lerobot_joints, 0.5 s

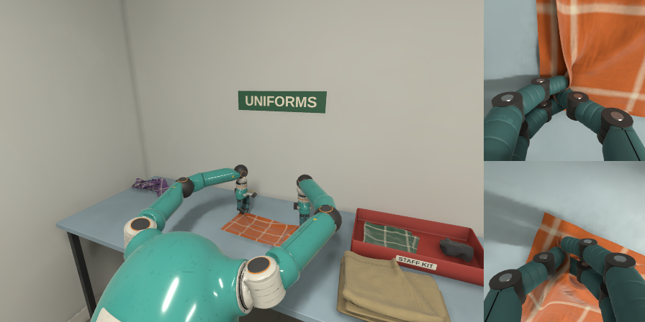R joints 125 51 -83 59 100 -91 -170, 666 -182 30, 0 0 -100, -90 -44 0, 0, tips 0 -7 147, 12 5 147, -12 3 148. L joints 125 46 -80 55 -84 90 -146, 683 147 27, 5 0 -100, -100 5 -5, 0, tips 0 -1 144, 12 -5 147, -12 -3 147. Torso joints 303. Base. Camera -417 -470 735, 83 46 -32, 48 -88 -3
{"right_j1.pos": 125.4, "right_j2.pos": 51.1, "right_j3.pos": -83.4, "right_j4.pos": 59.5, "right_j5.pos": 100.1, "right_j6.pos": -90.8, "right_j7.pos": -170.3, "right_grip.pos": 0, "right_thumb_x.pos": 0.0, "right_thumb_y.pos": -7.2, "right_thumb_z.pos": 146.7, "right_index_x.pos": 11.5, "right_index_y.pos": 4.6, "right_index_z.pos": 147.4, "right_middle_x.pos": -11.5, "right_middle_y.pos": 2.8, "right_middle_z.pos": 147.6, "left_j1.pos": 124.7, "left_j2.pos": 45.6, "left_j3.pos": -80.4, "left_j4.pos": 55.1, "left_j5.pos": -83.9, "left_j6.pos": 89.7, "left_j7.pos": -145.9, "left_grip.pos": 0, "left_thumb_x.pos": 0.0, "left_thumb_y.pos": -0.8, "left_thumb_z.pos": 144.1, "left_index_x.pos": 11.5, "left_index_y.pos": -4.8, "left_index_z.pos": 146.9, "left_middle_x.pos": -11.5, "left_middle_y.pos": -2.9, "left_middle_z.pos": 147.3, "t1.pos": 302.8, "forward.pos": 0.0, "left.pos": 0.0, "turn_left.pos": 0.0}

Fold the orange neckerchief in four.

{"right_j1.pos": 125.3, "right_j2.pos": 51.1, "right_j3.pos": -83.2, "right_j4.pos": 58.2, "right_j5.pos": 99.9, "right_j6.pos": -90.9, "right_j7.pos": -171.5, "right_grip.pos": 0, "right_thumb_x.pos": 0.0, "right_thumb_y.pos": -8.7, "right_thumb_z.pos": 143.2, "right_index_x.pos": 11.5, "right_index_y.pos": 8.6, "right_index_z.pos": 145.4, "right_middle_x.pos": -11.5, "right_middle_y.pos": 7.8, "right_middle_z.pos": 145.6, "left_j1.pos": 124.8, "left_j2.pos": 44.3, "left_j3.pos": -80.4, "left_j4.pos": 52.3, "left_j5.pos": -84.0, "left_j6.pos": 89.8, "left_j7.pos": -147.5, "left_grip.pos": 0, "left_thumb_x.pos": 0.0, "left_thumb_y.pos": 5.2, "left_thumb_z.pos": 142.6, "left_index_x.pos": 11.5, "left_index_y.pos": -8.3, "left_index_z.pos": 144.4, "left_middle_x.pos": -11.5, "left_middle_y.pos": -5.9, "left_middle_z.pos": 144.8, "t1.pos": 302.8, "forward.pos": 0.1, "left.pos": 0.2, "turn_left.pos": 0.0}
